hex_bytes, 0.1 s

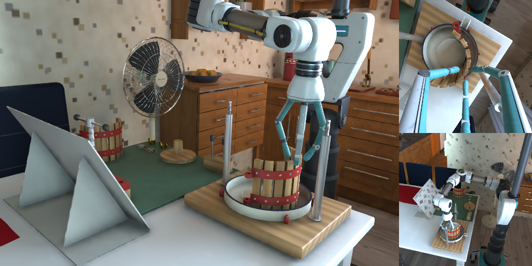R 249 294 826, -1 100 5, 70 4 -72, 36, tips 0 -25 199, 21 12 199, -21 13 200. Base. Camera 1234, 1 28 96, 100 -2 0

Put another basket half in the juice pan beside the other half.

7B878F78D800800800C5B800800800800800800800800800800800800
